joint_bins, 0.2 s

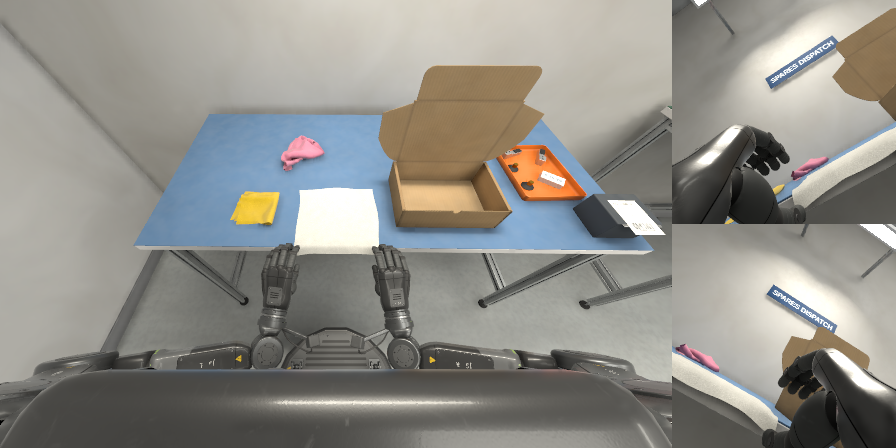R joints 11 42 -83 112 -92 -78 116, 334 -108 819, 89 14 -43, 43 0 90, 50, tips 15 14 125, 21 79 125, 4 79 125, -13 80 122, -28 82 109. L joints 11 42 -82 111 -92 -77 116, 337 109 818, 89 -15 -43, -43 0 -90, 50, tips 15 -14 124, 21 -79 125, 3 -79 125, -13 -80 122, -28 -82 109. Torso joints 297. Base. Head 0 54. Camera 79 0 1375, 55 0 -83, 0 -100 0

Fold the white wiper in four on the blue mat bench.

131 121 123 107 112 117 143 133 128 128 128 128 128 128 128 128 128 128 128 128 128 128 128 129 121 126 108 111 119 143 133 128 128 128 128 128 128 128 128 128 128 128 128 128 128 128 128 128 128 128 128 128
